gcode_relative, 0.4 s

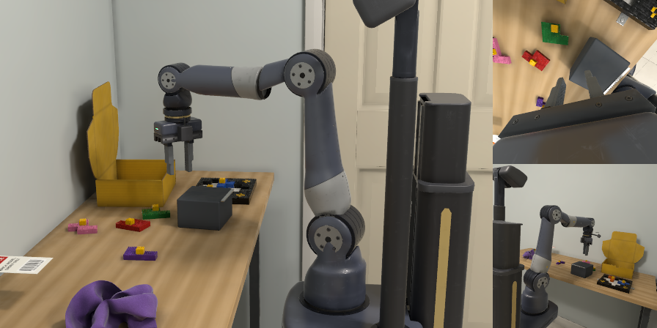R 447 -117 143, 0 0 -100, -75 -66 0, 40. Base. Camera 74 1483 585, 12 -96 -26, -99 -13 -1

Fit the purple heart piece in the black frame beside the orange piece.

G91 G1 X17.7 Y96.7 Z-5.5 A-0.3 B-0.3 C-15.5 S39.7
